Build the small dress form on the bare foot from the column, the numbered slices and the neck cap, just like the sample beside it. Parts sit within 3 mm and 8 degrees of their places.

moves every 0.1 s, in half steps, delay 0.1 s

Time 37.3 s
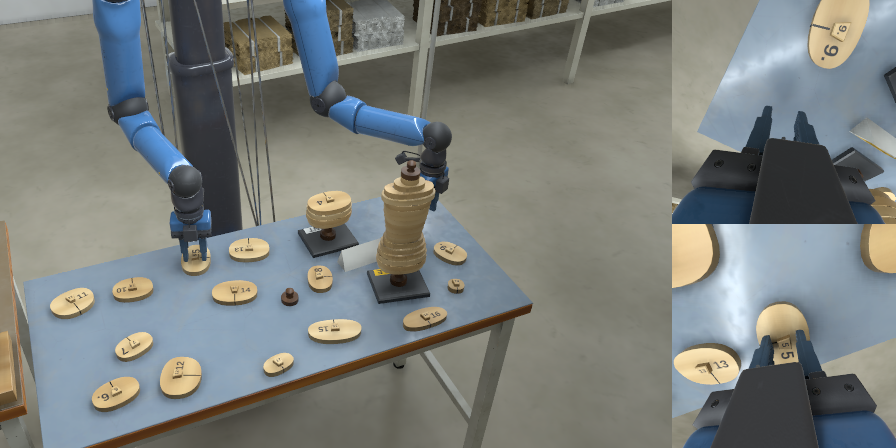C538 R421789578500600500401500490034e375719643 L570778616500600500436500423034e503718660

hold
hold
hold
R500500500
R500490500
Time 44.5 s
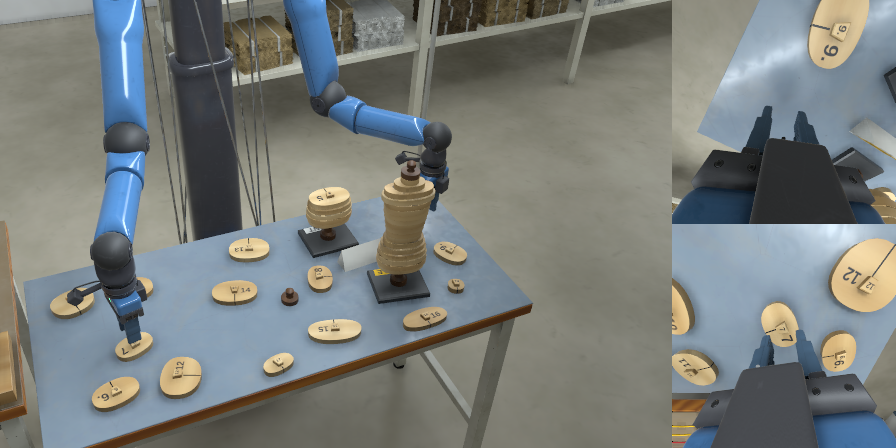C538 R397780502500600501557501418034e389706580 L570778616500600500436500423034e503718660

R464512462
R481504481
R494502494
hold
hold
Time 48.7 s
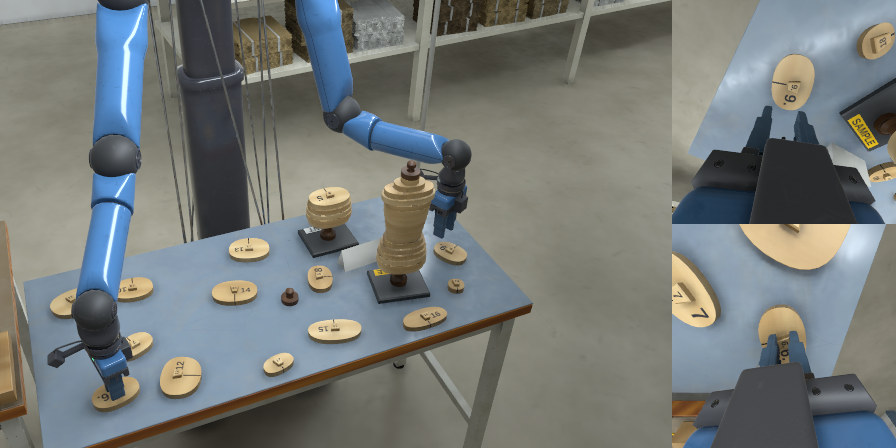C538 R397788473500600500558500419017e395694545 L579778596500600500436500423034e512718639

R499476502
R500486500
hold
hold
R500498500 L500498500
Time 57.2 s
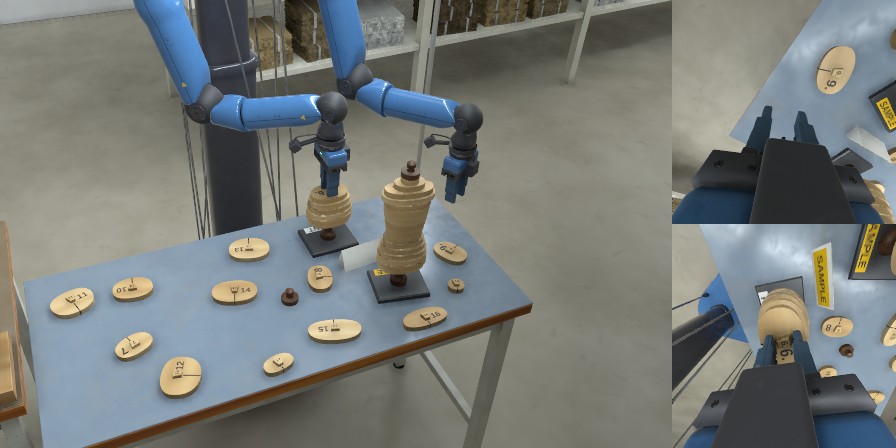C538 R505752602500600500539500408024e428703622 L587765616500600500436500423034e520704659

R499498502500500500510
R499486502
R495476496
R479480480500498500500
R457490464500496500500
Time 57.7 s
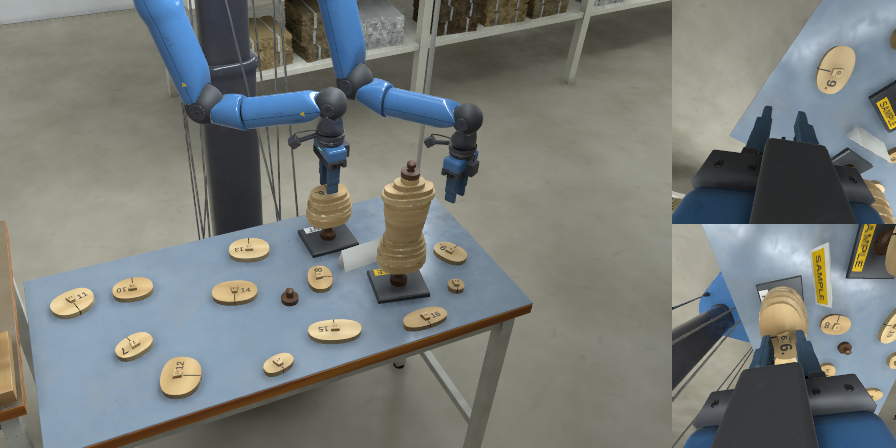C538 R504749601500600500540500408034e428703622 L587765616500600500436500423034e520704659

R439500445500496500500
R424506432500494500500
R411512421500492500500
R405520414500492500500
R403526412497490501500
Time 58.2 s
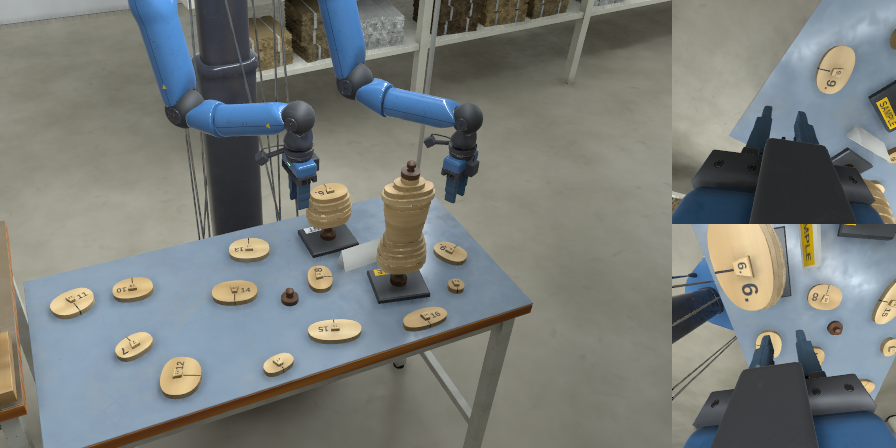C538 R484750583500600501545501411034e416706621 L587765616500600500436500423034e520704659

R403528412497490501500
R403530412497490501500
R403534412497488501500
R403536412499488502500
R403536412499488502500
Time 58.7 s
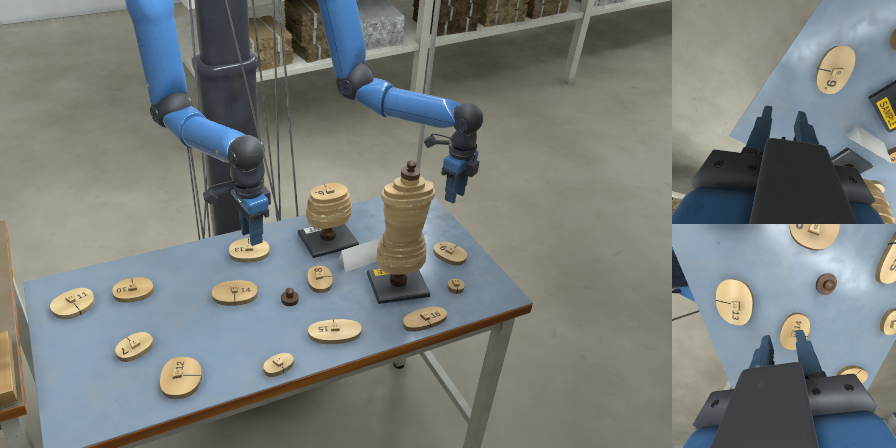C538 R457759559500600500554500416034e408707622 L587765616500600500436500423034e520704659

R403536412497488501500
R405538413497488501500
R405540413497488501500
R405538413497488501500
R405538413497490501500
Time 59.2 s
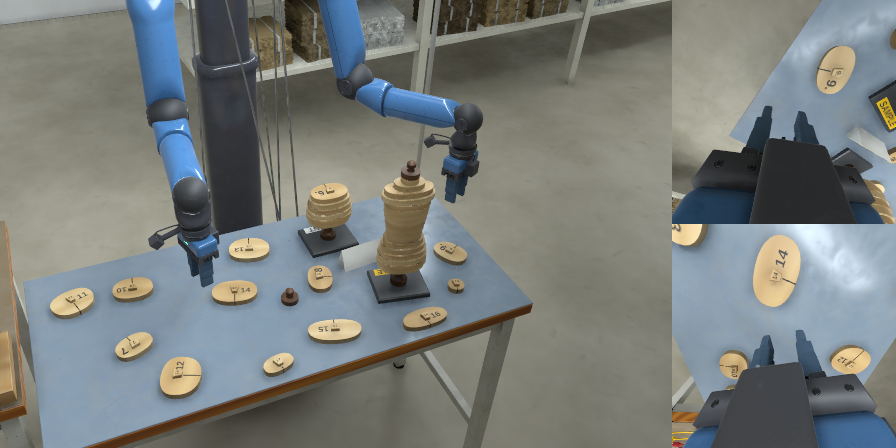C538 R431770535501600501563500423034e407706612 L587765616500600500436500423034e520704659

R406538411497492501500
R409536414499492502500
R415534422499492502500
R428528433497494501500
R443522444497496501500
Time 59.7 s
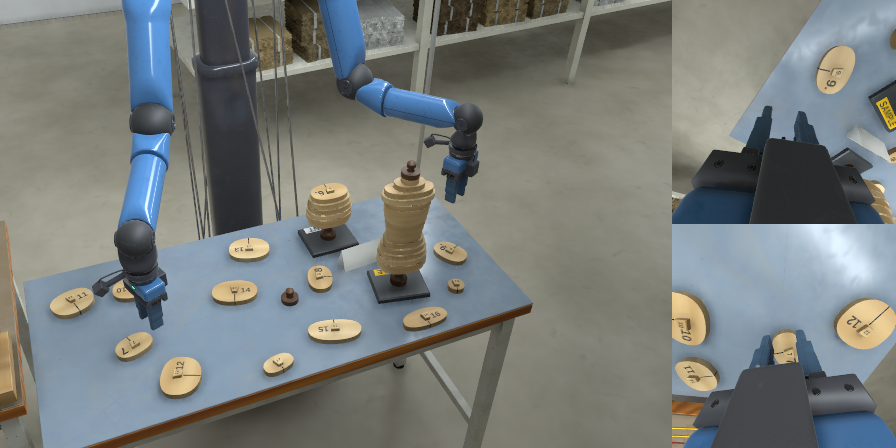C538 R406780512500600501569500428034e404699590 L587765616500600500436500423034e520704659

R462514464497496501500
R481506481
R492502493
hold
hold
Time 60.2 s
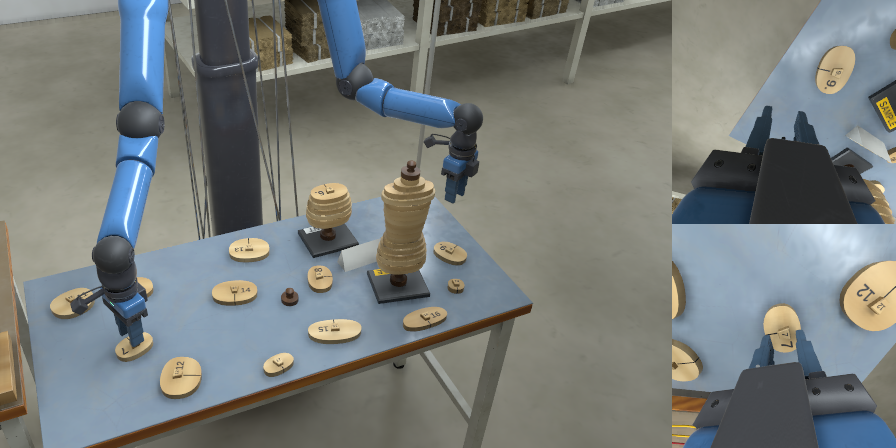C538 R399783505500600500571500430034e400693579 L587765616500600500436500423034e520704659

hold
hold
hold
R503500499
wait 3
R500514500
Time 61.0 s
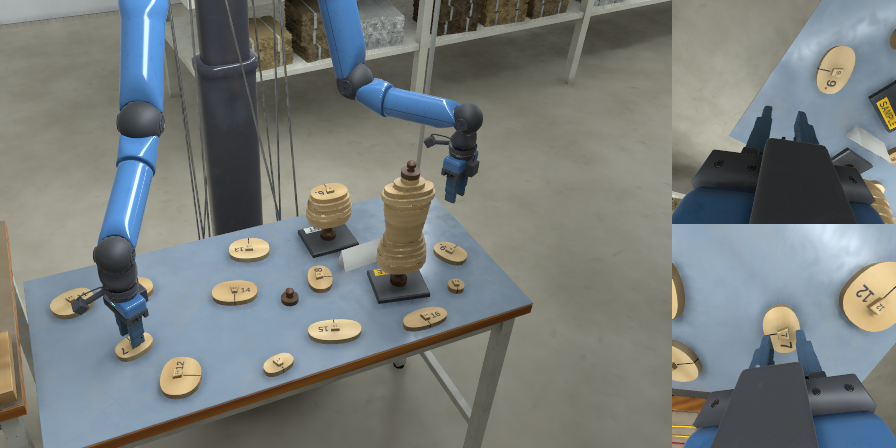C538 R399783505500600500571500430034e401692579 L587765616500600500436500423034e520704659

R499528502
R498528499
R498520499500500500466
R500510500
hold
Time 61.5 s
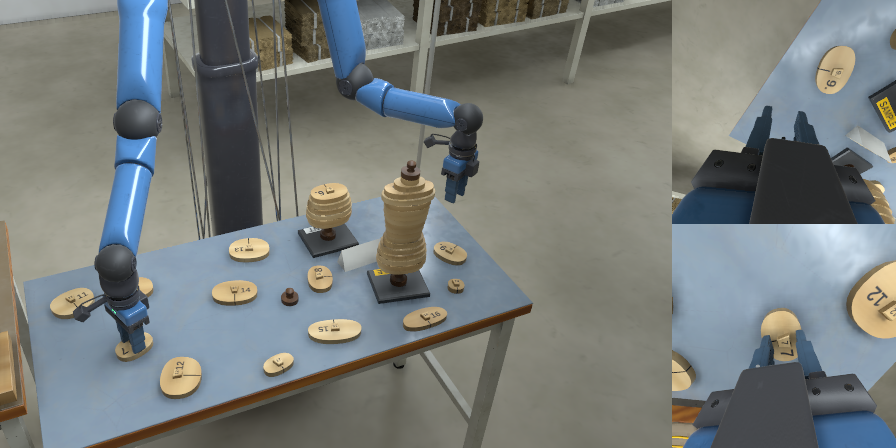C538 R399789505500600500571500430034e400689574 L587765616500600500436500423034e520704659

hold
hold
R500502500
R500500500
R500490500
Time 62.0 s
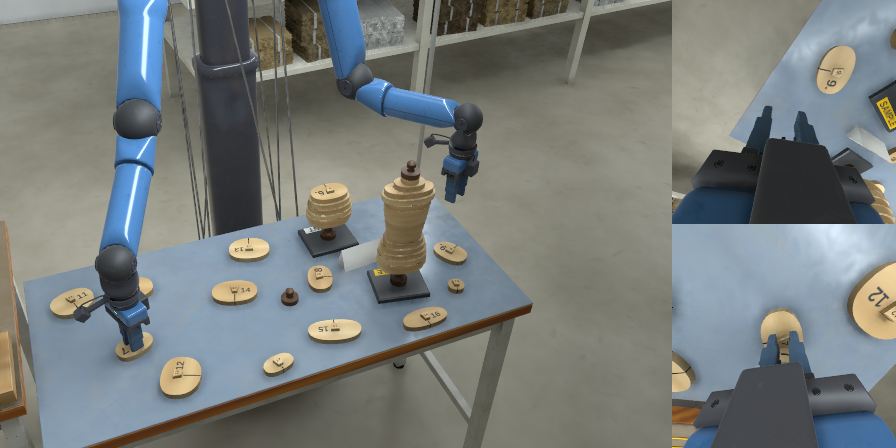C538 R399789505500600500571500430017e400689574 L587765616500600500436500423034e520704659

R503476503
R523464520500502500500
R545456541
R564452560500504500500
R577448571502508501500
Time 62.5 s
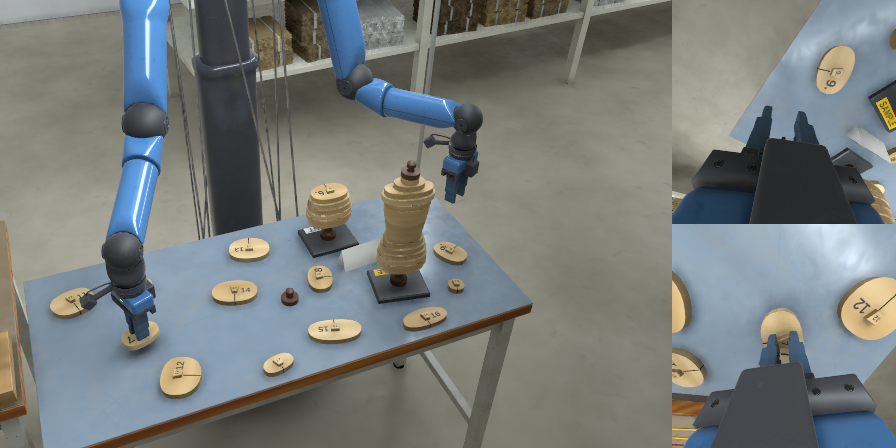C538 R404782509500600499570500429017e403697585 L587765616500600500436500423034e520704659

R585450580503508499500
R592452584503508499500
R593454587503510499500
R593454587501510498500
R595456587501510498500
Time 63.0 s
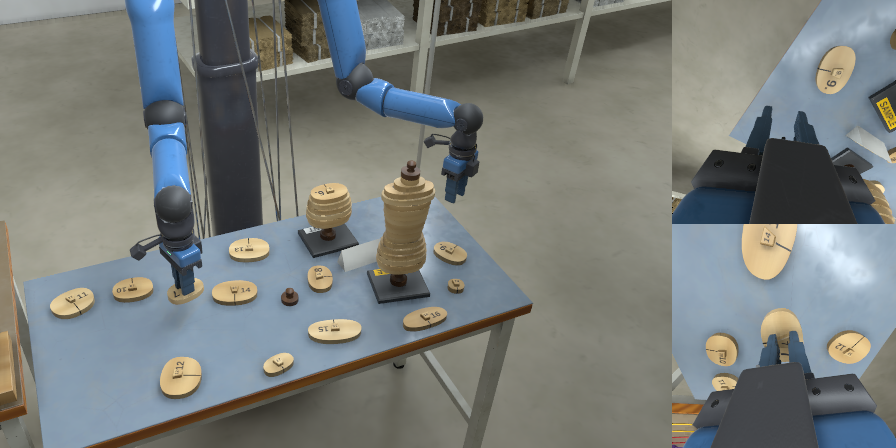C538 R427768531499600500565500424017e407705609 L587765616500600500436500423034e520704659

R595456587502512501500
R595458587502512501500
R595460586503512499500
R597462588503512499500
R597462588501512498500
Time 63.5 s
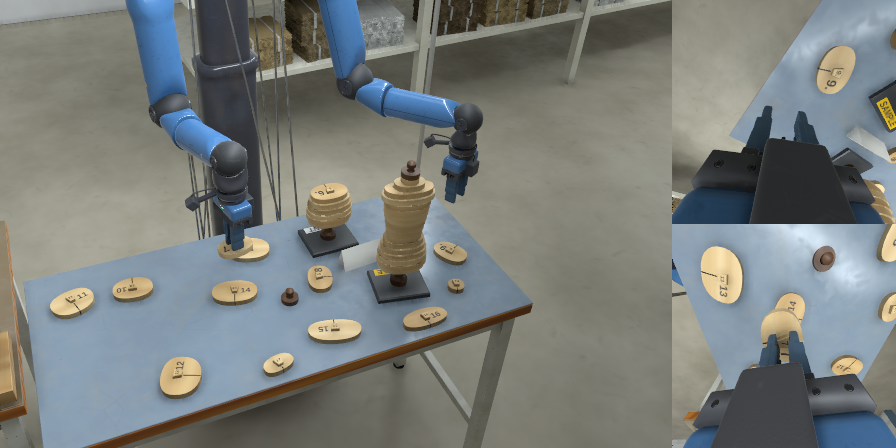C538 R453756555499600499556500417017e408707620 L587765616500600500436500423034e520704659

R597464588501512498500
R599466589503512499500
R599468589503510499500
R599472587503510499500
R596478584503510499500
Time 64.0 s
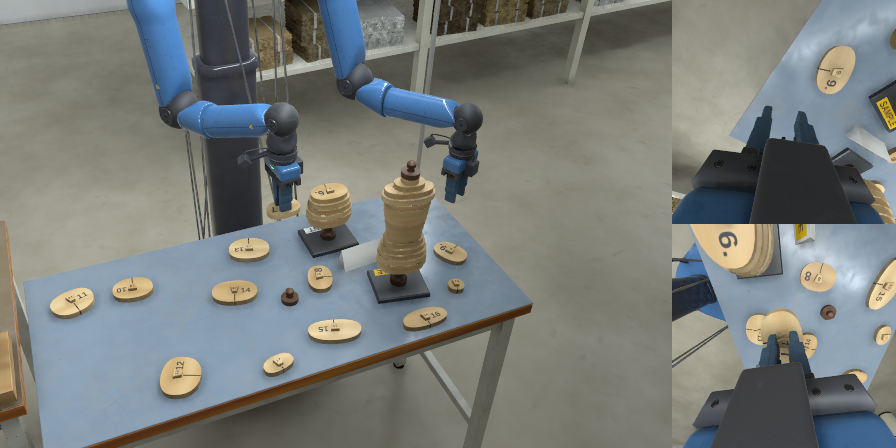C538 R480746580499600499547500412017e414706621 L587765616500600500436500423034e520704659

R589484579501508498500
R576494568501506498500
R561502555502506501500
R541504535
R521504518
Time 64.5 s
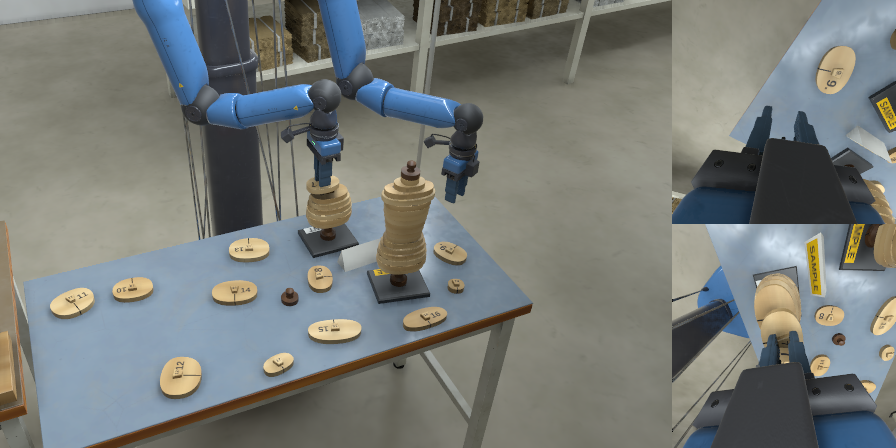C538 R502743600499600500540500408017e427703621 L587765616500600500436500423034e520704659

R508506507501500498500
R501510503
hold
hold
hold
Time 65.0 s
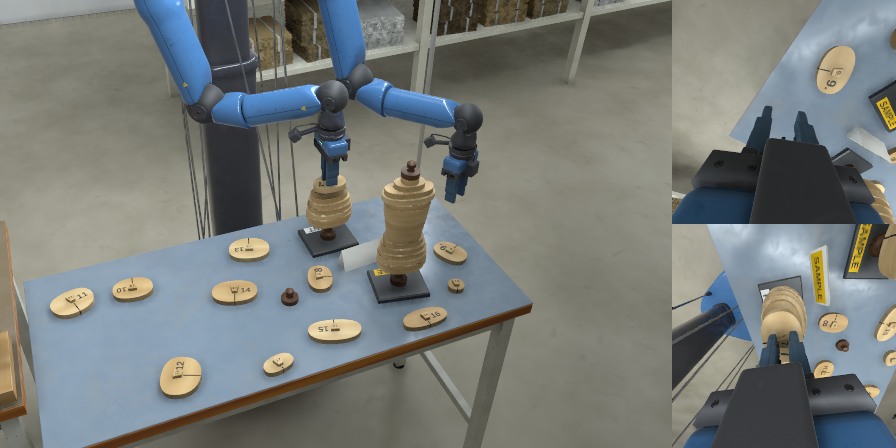C538 R505745602500600500540500408017e429703622 L587765616500600500436500423034e520704659

hold
R500500500
R500504500
R498508499
R498510499
R500512500
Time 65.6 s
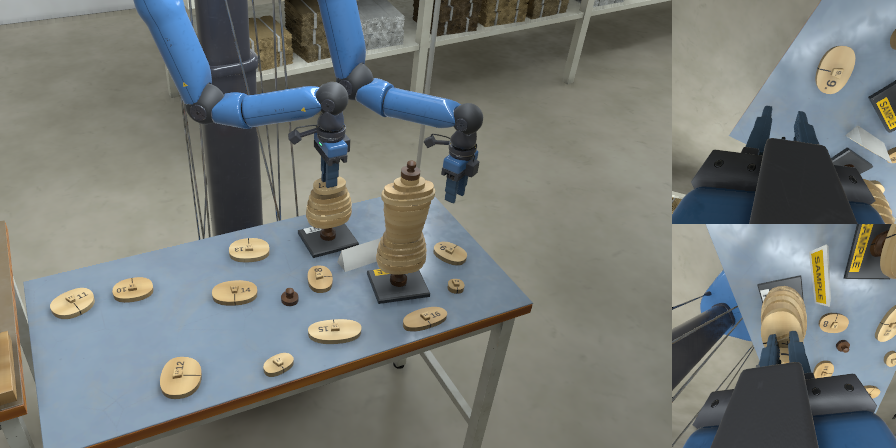C538 R505746602500600500540500408017e429703622 L587765616500600500436500423034e520704659

R500510500
R500510500
R500508500
hold
hold
R499500502500500500510
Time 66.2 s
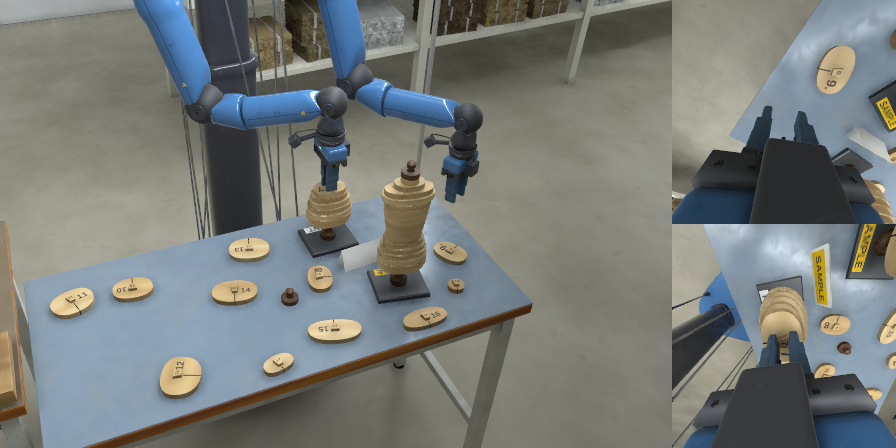C538 R505749602500600500540500408017e428703622 L587765616500600500436500423034e520704659

R499498502500500500507
R500498500
hold
hold
R500498500500500500510
R500488500
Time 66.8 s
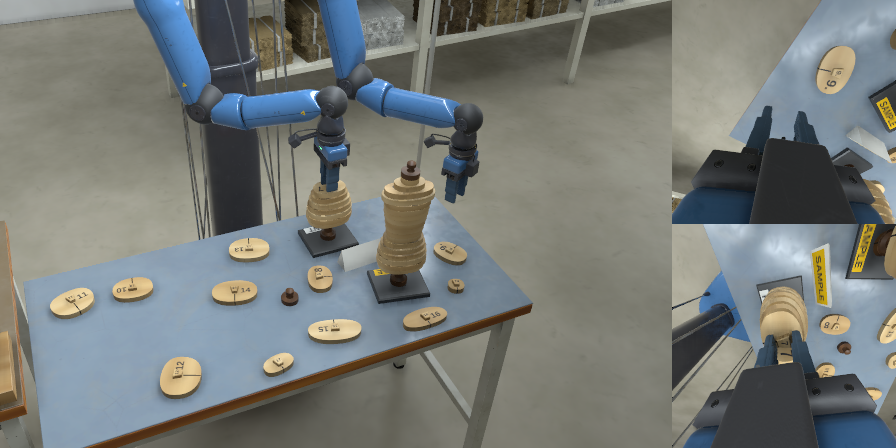C538 R505749602500600500540500408024e428703622 L587765616500600500436500423034e520704659

R499476497500498500500
R492474480500486500500
R484480461500474500500
R477490444500460500500
R475500432500450500500
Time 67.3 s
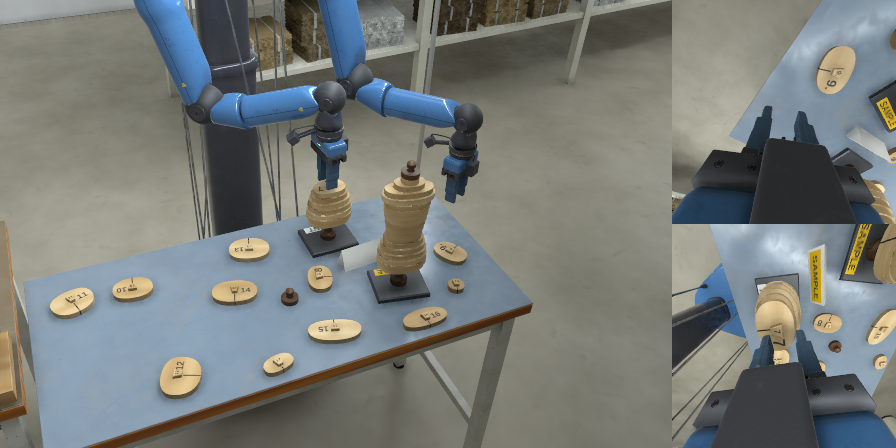C538 R503744598500600500549500413034e428703620 L587765616500600500436500423034e520704659

R477516425500442500500
R482534424498436499500
R487558432498436499500
R495580439500436500500
R502596446500438500500
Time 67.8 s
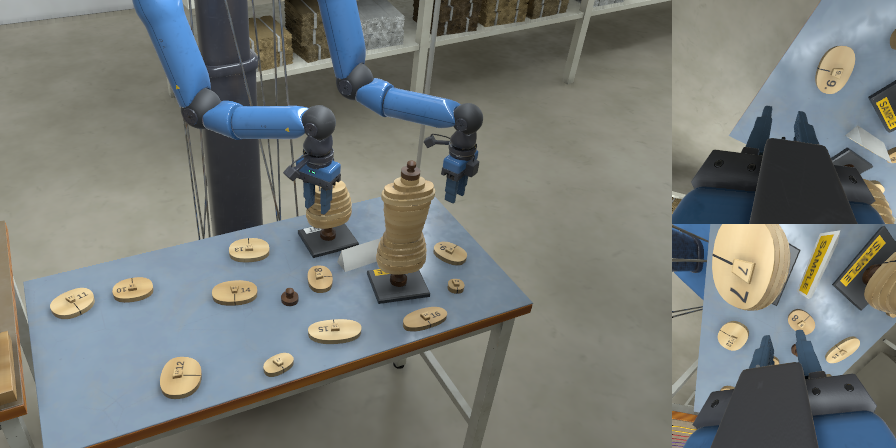C538 R498751578500600500588500453034e427703615 L587765616500600500436500423034e520704659

R506602451498442499500
R509600456498448499500
R509592461498454499500
R507564475498468499500
R503536486499482497500
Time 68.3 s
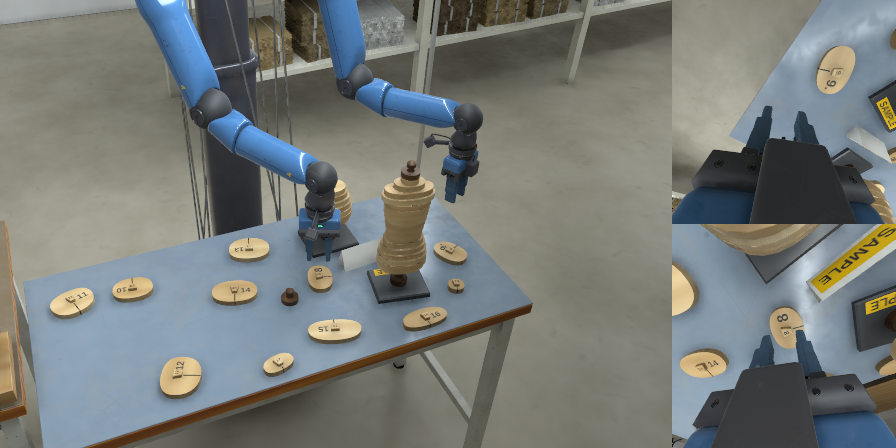C538 R499778565499600501600501504034e435698606 L587765616500600500436500423034e520704659

R502516494499492497500
hold
hold
hold
R502516501
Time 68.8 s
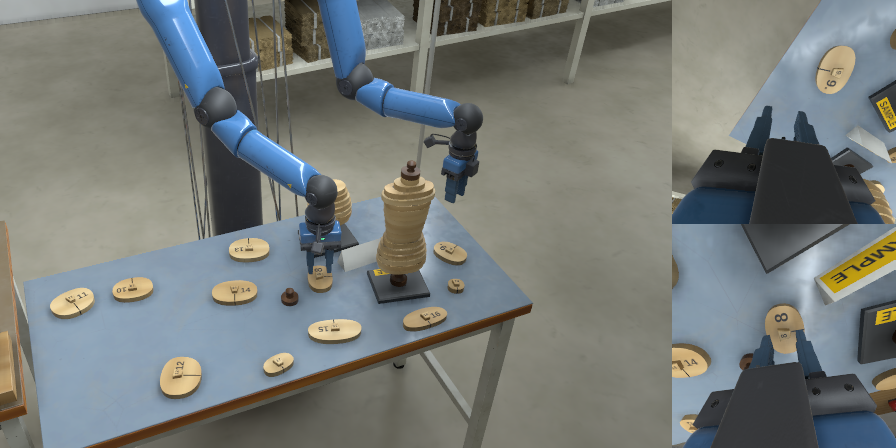C538 R499783563500600500599500512034e437697604 L587765616500600500436500423034e520704659

R502530501
R500526500
R499518502498500499466
R500510500
R500502500500500500500
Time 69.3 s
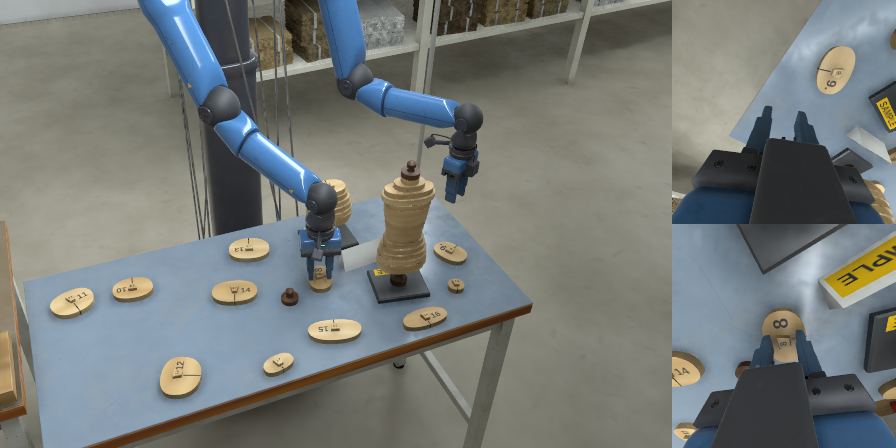C538 R500789563500600500599500512034e440695603 L587765616500600500436500423034e520704659

hold
hold
hold
R500500500
R500490500
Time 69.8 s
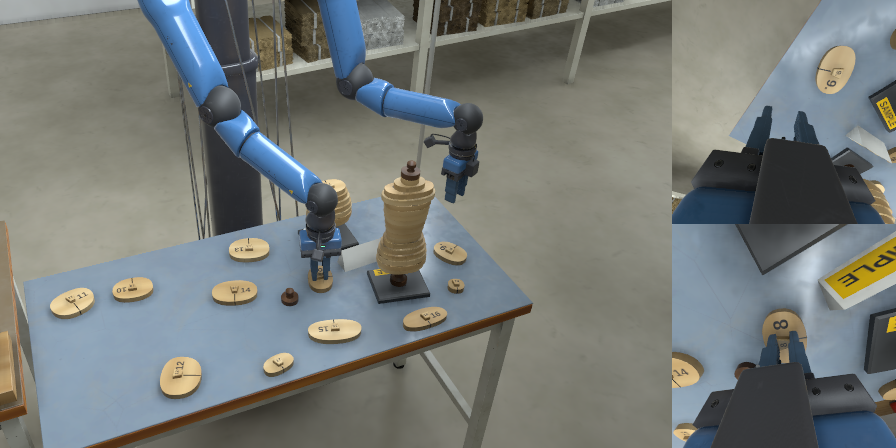C538 R500789563500600500599500512017e440695603 L587765616500600500436500423034e520704659

R500476500500504500500
R497464501500524500500
R497456501500546500500
R497450501500568500500
R497446503500584500500
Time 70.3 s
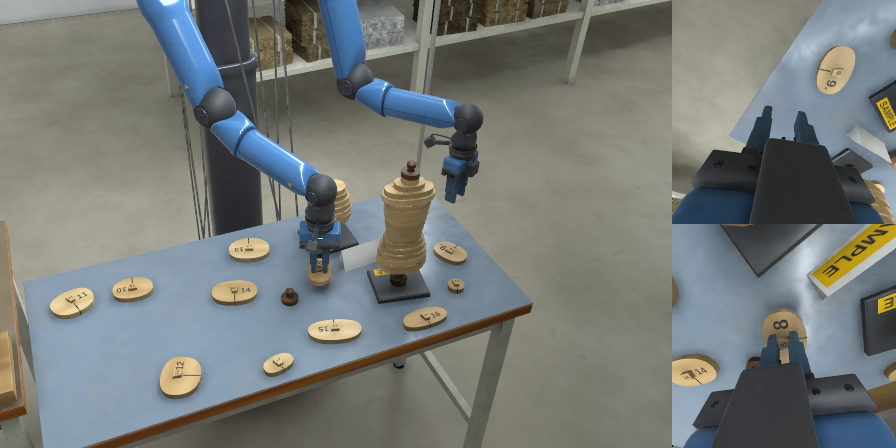C538 R500782563500600500600500494017e436697605 L587765616500600500436500423034e520704659

R496442505502594501500
R496440507502600501500
R497438508500604500500
R498438512500604500500
R497438516502604501500
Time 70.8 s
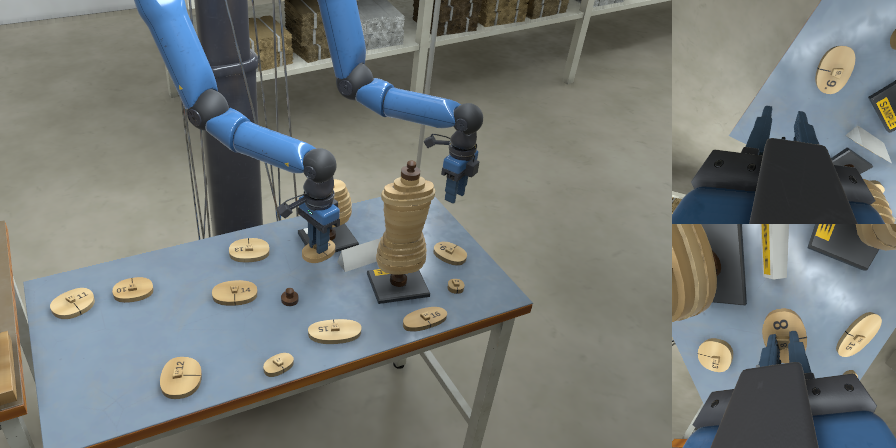C538 R499765564501600499556499417017e432700609 L587765616500600500436500423034e520704659

R498438518502604501500
R501442522502604501500
R502446526502604501500
R502452530502602501500
R505458535500604500500
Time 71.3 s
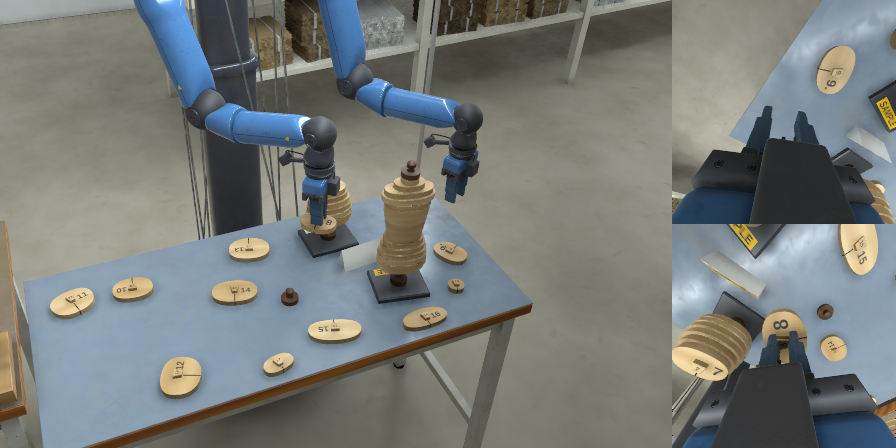C538 R498748570500600500460500408017e431701611 L587765616500600500436500423034e520704659

R507466542500604500500
R508472545500604500500
R510480550502604501500
R511488554502602501500
R511494554500604500500
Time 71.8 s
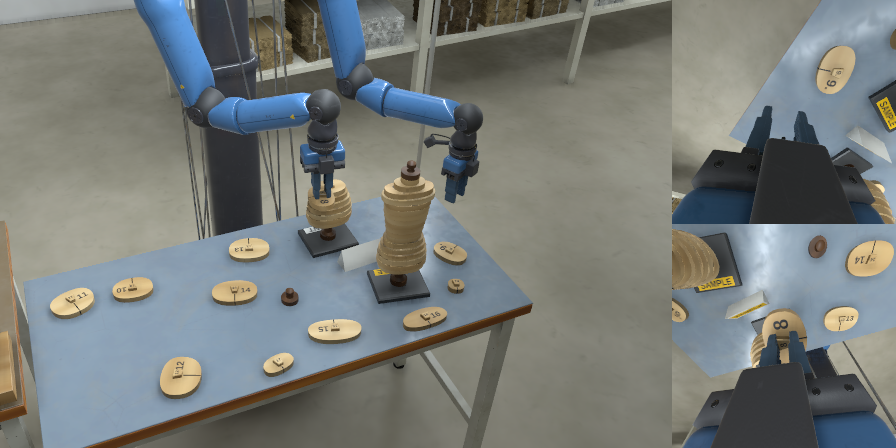C538 R500739582500600500401500485017e431702615 L587765616500600500436500423034e520704659

R513498555501604498500
R512502553501598498500
R510504550500592500500
R510504544500580500500
R509504537500566500500
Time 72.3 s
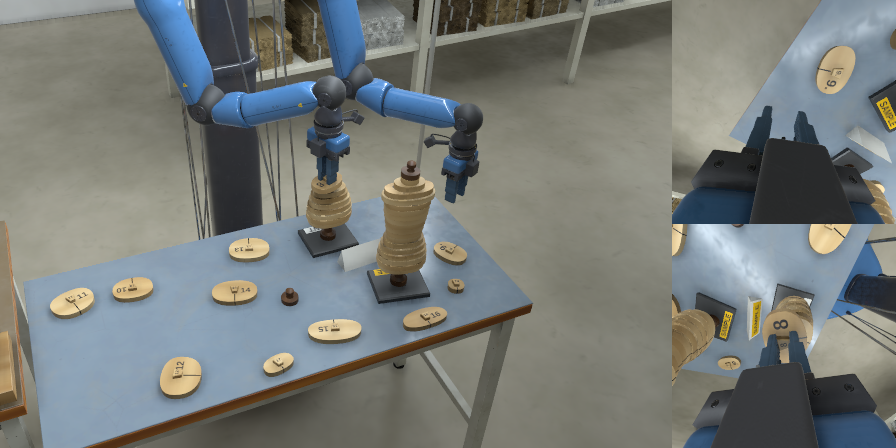C538 R504739597500600499430500572017e430702620 L587765616500600500436500423034e520704659

R505504523501542498500
R502502511501522498500
R501506504502510501500
R499510502
R500506500
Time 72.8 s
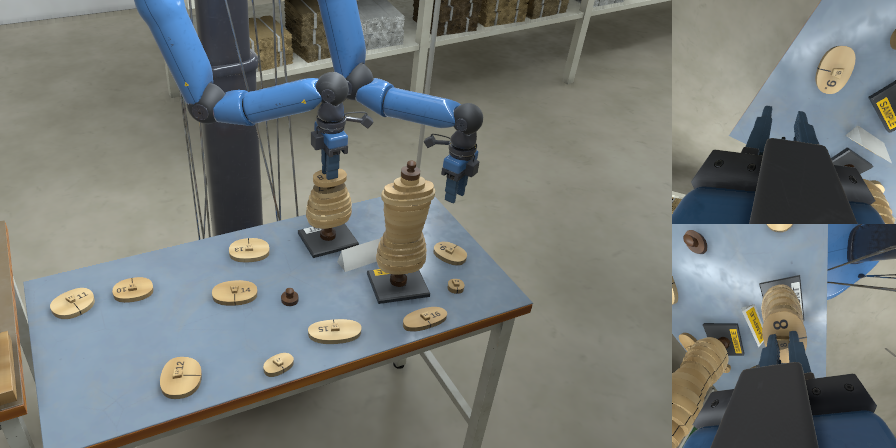C538 R505741602500600500461500592017e430703621 L587765616500600500436500423034e520704659

hold
R500500500
hold
hold
R500504500
R500508500
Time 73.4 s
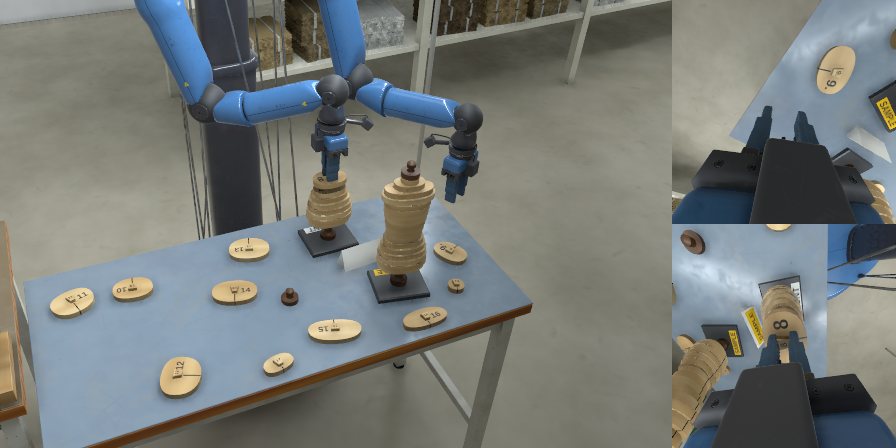C538 R505742602500600500460500592017e430703621 L587765616500600500436500423034e520704659

R500510500
R500510500
R498510499
R498512499
R499508502
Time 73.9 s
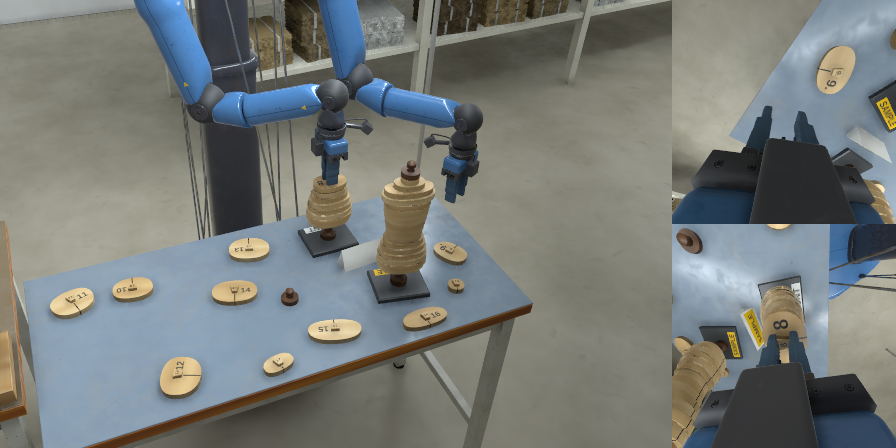C538 R505745602500600500460500592017e429703621 L587765616500600500436500423034e520704659

hold
R500502500
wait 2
R500500500500500500510
R500498500500500500507
hold
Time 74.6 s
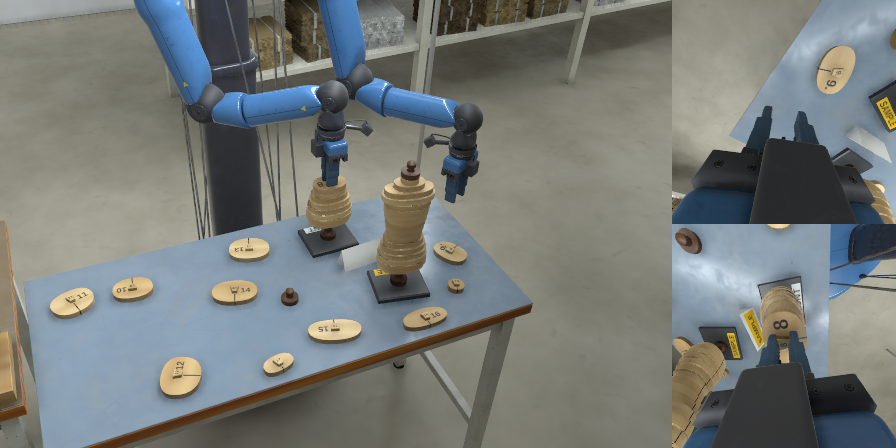C538 R505745602500600500460500592017e429703622 L587765616500600500436500423034e520704659

hold
hold
R499498502500500500510
R499486502
R496476499 L499502496
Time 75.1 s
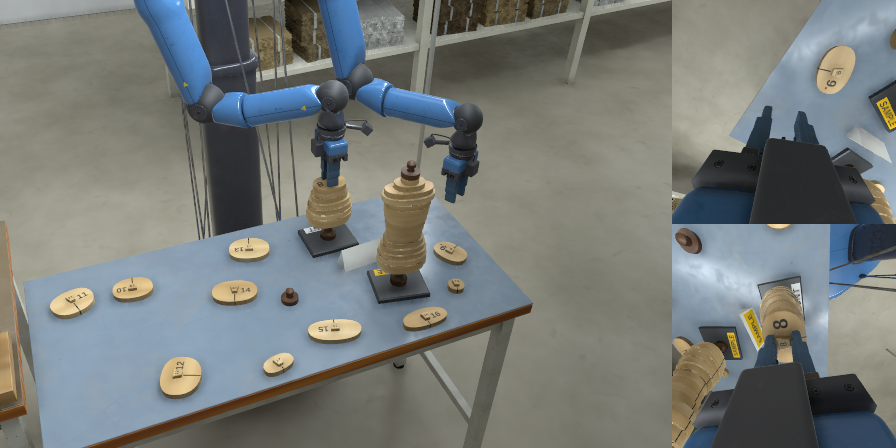C538 R505745602500600500460500592024e429703622 L587765616500600500436500423034e520704659

R478480490 L496518473
R456490481 L493536447
R436500472500502500500 L491546429
R419510464 L489552420
R405522457500504500500 L489550420
